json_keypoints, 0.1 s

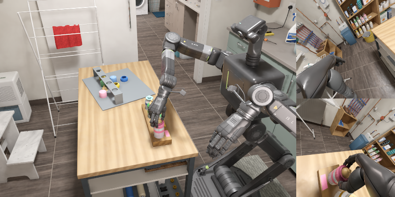R 474 -16 125, 0 0 -100, 74 67 0, 50, tips 15 15 124, 24 80 125, 6 81 125, -10 40 64, -21 39 58. L 350 397 316, 0 0 -100, -97 -25 0, 96, tips 15 12 123, 21 -106 124, 4 -106 125, -13 -107 122, -28 -104 102. Base. Camera 738 960 950, -17 -81 -55, -98 22 -2
{"right": {"points": [474.3, -15.8, 245.0, 448.4, -39.1, 125.0, 500.5, 7.7, 125.1], "thumb": [15.4, 15.3, 124.1], "index": [24.1, 79.6, 125.3], "middle": [5.8, 81.1, 124.9], "ring": [-9.8, 40.0, 63.5], "little": [-21.5, 39.2, 57.7]}, "left": {"points": [349.6, 397.1, 436.3, 293.6, 382.7, 316.2, 406.1, 411.1, 316.5], "thumb": [15.1, 12.0, 123.1], "index": [21.1, -105.7, 124.2], "middle": [4.0, -106.2, 125.3], "ring": [-12.5, -106.9, 121.5], "little": [-28.1, -104.4, 102.2]}, "base": [0.0, 0.0, 0.000]}

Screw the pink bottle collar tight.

{"right": {"points": [474.3, -15.6, 241.2, 451.9, -31.0, 121.2, 496.8, -0.3, 121.2], "thumb": [20.4, 64.3, 105.1], "index": [21.1, 51.6, 118.3], "middle": [5.8, 54.1, 116.9], "ring": [-9.8, 40.0, 60.5], "little": [-20.3, 39.2, 55.8]}, "left": {"points": [349.3, 397.0, 436.4, 293.4, 382.6, 316.3, 405.9, 411.0, 316.6]}, "base": [0.0, 0.1, 0.000]}
